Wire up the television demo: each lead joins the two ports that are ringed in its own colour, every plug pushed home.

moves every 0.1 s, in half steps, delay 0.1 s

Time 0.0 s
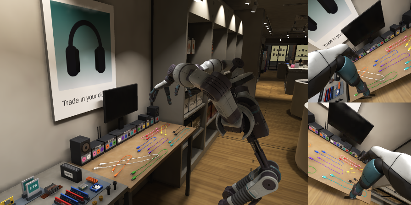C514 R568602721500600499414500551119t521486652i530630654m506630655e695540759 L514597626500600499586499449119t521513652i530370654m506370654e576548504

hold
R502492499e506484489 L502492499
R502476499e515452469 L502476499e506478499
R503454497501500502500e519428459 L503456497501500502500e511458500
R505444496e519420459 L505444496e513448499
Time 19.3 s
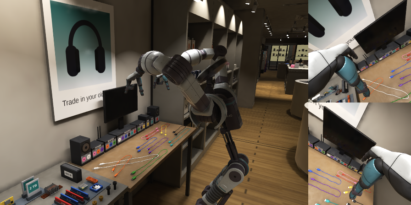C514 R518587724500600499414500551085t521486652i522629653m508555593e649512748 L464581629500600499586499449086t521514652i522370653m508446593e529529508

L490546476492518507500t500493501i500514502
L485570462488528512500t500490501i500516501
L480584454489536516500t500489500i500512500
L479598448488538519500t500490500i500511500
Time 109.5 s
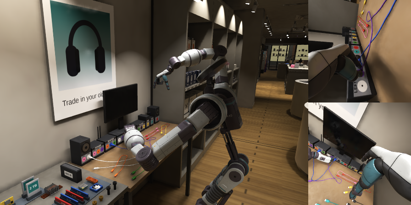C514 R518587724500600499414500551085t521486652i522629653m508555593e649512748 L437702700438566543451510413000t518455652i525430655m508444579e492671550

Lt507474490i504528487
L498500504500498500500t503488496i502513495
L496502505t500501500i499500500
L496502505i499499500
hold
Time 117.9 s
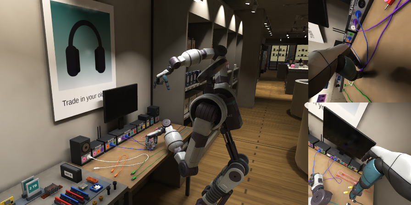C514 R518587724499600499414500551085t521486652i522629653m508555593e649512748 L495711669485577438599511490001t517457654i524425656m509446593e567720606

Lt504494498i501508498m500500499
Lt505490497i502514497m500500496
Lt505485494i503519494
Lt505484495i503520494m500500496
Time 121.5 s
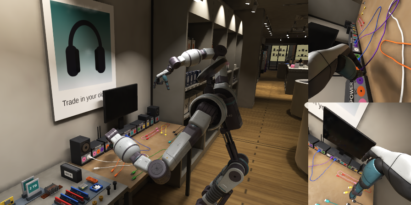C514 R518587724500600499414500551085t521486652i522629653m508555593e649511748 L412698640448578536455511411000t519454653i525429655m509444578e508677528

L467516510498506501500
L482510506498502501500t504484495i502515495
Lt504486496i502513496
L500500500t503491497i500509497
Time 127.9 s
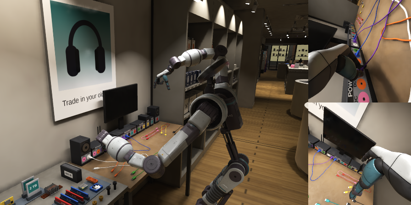C514 R519587723499600499414500551085t521486652i522629653m508555593e649512748 L403701642450578536453510412000t521455653i524430655m509444578e502677538

L497504502500498500500
hold
hold
hold
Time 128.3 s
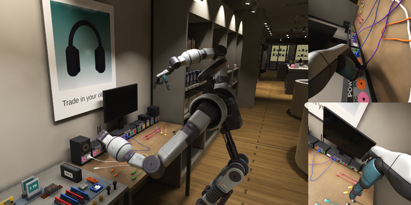C514 R518587724500600499414500551085t521486652i522629653m508555593e649512748 L403701642449579535454510412000t520455653i524430655m509444578e503677537

hold
hold
hold
hold
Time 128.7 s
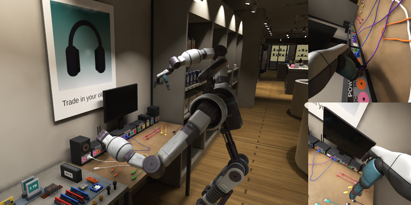C514 R518587724499600499414500551085t521486652i522629653m508555593e649512748 L403701642449579536454510412000t520455653i524430655m509444578e503677537

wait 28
L498502501
hold
hold
hold
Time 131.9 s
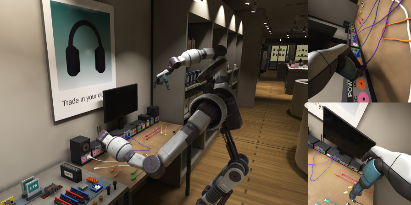C514 R518587724499600499414500551085t521486652i522629653m508555593e649512748 L403701642449578536454510412000t520455653i524430655m509444578e503677537

L500500500
hold
hold
hold
L500500500
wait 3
Lt505470488i505528487
L498500501t502485495i502514495
L496502505500498500500t500501500i499500500
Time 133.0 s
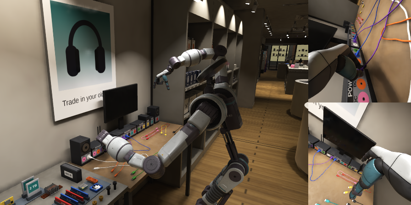C514 R518587724500600499414500551085t521486652i522629653m508555593e649512748 L403701642449578536454510412000t520455653i525430655m509444578e503677537

Li499500500
Li500499500
Lt500500499
Lt500501500i500499500
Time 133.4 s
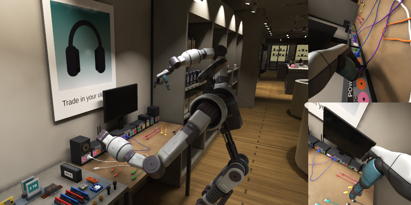C514 R518587724499600499414500551085t521486652i522629653m508555593e649512748 L403701643449578535454510412001t520457654i524428655m509444578e503677537

Lt500505500i499495500m500500502
Lt501509500i499490499m500501506
Lt501511499i498489499m500501505
Lt501507500i499493500m500501509
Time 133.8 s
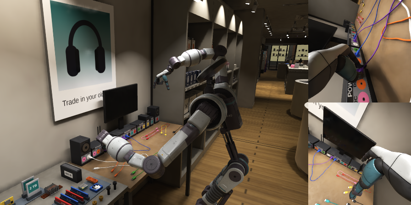C514 R518587724500600499414500551085t521486652i522629653m508555593e649512748 L402701643449578535454510412010t520463653i523421655m509445582e503677537

Lt501503500m500500505
Lm500499505
Lt500499500m500500503
Lt500499500m500500503
L504488495501498502500m500500503
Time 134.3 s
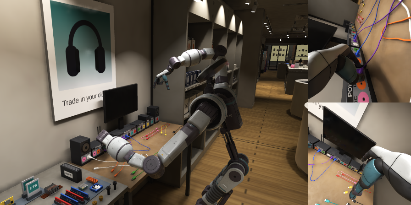C514 R518587724500600499414500551085t521486652i522629653m508555593e649512748 L402701643449578535454510412017t521468653i523416655m509445589e503677537

L511472487501496502500
L514458464500486500500m500500502
L514454441502474499500
L510460422502464499500
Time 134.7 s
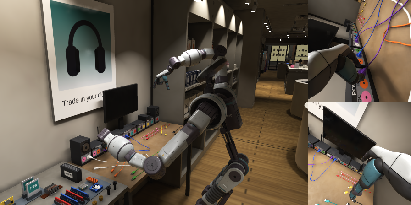C514 R518587724500600499414500551085t521486652i522629653m508555593e649512748 L404695638446578531461510408016t521467653i523416655m509446592e506675528

L503474415502458499500
L497486411502454499500
L493496413500454500500
L491502413500454500500
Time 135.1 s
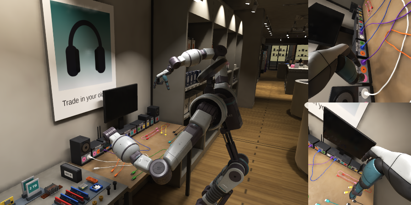C514 R518587724499600499414500551085t521486652i522629653m508555593e649512748 L405690621440578516488511401016t521467653i523416655m509446593e513672515

L491504413500454500500
L492508419500456500500e542518477
L492510431498462501500
L494516446498470501500
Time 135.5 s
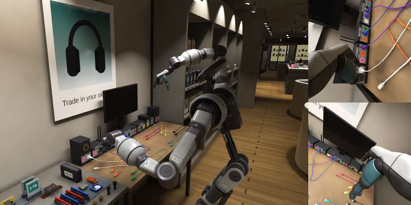C514 R518587724499600499414500551085t521486652i522629653m508555593e649512748 L403690602438578496520511403016t521467653i523416655m509446593e522672507

L495518459498476501500
L498518476500486500500
L498508492500494500500
L500502500
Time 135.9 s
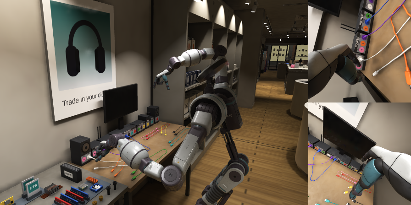C514 R518587724500600499414500551085t521486652i522629653m508555593e649512748 L402694592439578485537511408016t521467653i523416655m509446593e527677506

hold
hold
hold
hold
L500516500495500507500i500502500
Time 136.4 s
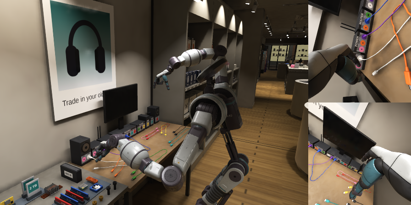C514 R518587724500600499414500551085t521486652i522629653m508555593e649512748 L402694593439578485537511408016t521467653i523416655m509446593e527677507

L499532498492500514500i500501500
L501546497492500518500t500492498i501508498m500500499
L499550498492500521500t500499500i500502500m499500500
L502552499493500516500t500498500i500503500
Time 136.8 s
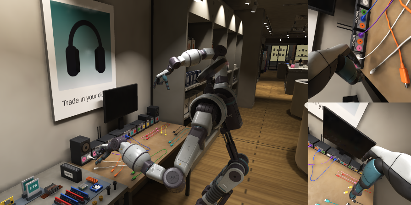C514 R518587724500600499414500551085t521486652i522629653m508555593e649512748 L401699592433572482536510407014t521466653i523418655m509446593e531681507

L500546500t501490498i502511497m500500498
L500538500t500501500i500499500m500500501
L500532500498500501500t500501501
L500524500
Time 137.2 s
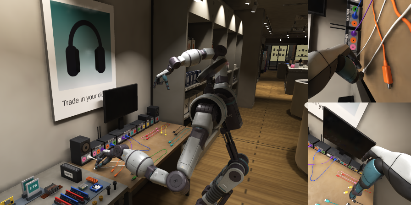C514 R518587724499600499414500551085t521486652i522629653m508555593e649512748 L401710592428567480535510407004t522460652i524425653m508446592e537687510

L500516500
L500512500t501502500
hold
Lt504503501
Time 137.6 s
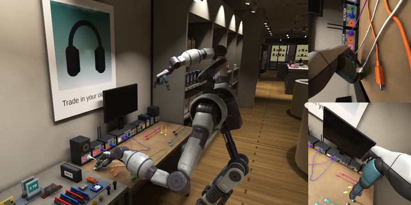C514 R518587724499600499414500551085t521486652i522629653m508555593e649512748 L402712592428566479535509407009t518462653i523420655m508446593e537687510

Lt506503501
hold
Lt505501501i500501500
Lt504497501i500504500
Lt503497501
Lt503496500i500504500
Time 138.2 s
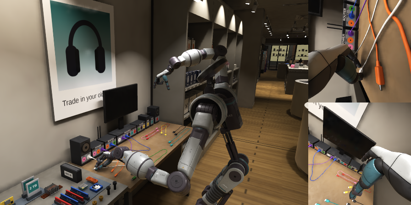C514 R518587724499600499414500551085t521486652i522629653m508555593e649512748 L402712592428566479535509407009t518462653i523421655m508446593e537687510

Lt503495500i500504500
Lt504495500i501504500
Li501505500
Lt504495500i501505500
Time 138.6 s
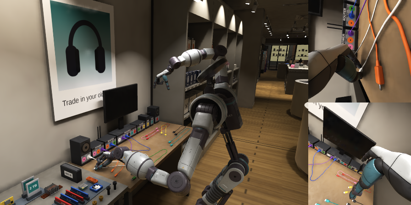C514 R518587724499600499414500551085t521486652i522629653m508555593e649512748 L402712592428566479535509407003t518459653i524425655m508446593e537687510

Lt503495500i500506500
Lt503495500i501507500
Lt503497499i501505498m500500499
Lt504491497i502511496m500500497
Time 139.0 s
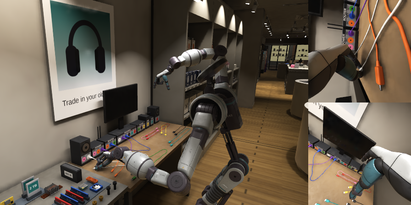C514 R518587724499600499414500551085t521486652i522629653m508555593e649512748 L402712592428566480535510407000t518456654i524427656m508446593e537687510

Lt504485495i503516493m500501496
Lt504484495i503518493m500500496
Li503519493m500500496
Lm500500496
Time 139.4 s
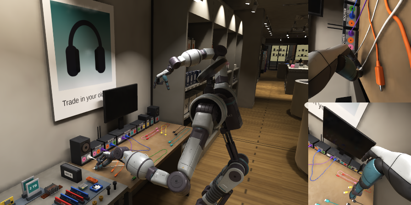C514 R518587724499600499414500551085t521486652i522629653m508555593e649512748 L401712592427566480535510407000t519454653i524428655m508446590e537687510

Li503518494m500500496
Lm500500496
hold
Lm501500496
